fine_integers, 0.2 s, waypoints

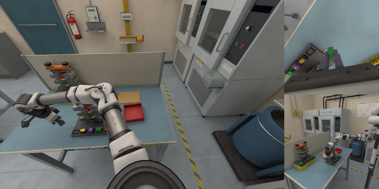R 551 542 78, 16 -3 -99, 36 93 3, 17. Base. Camera 252 8 646, 72 7 -69, 9 -100 0
55062,54213,7769,5556,29262,-16,1667,0,0,0

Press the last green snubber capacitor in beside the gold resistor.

54373,51868,8987,9644,28388,-369,765,-3,17,0
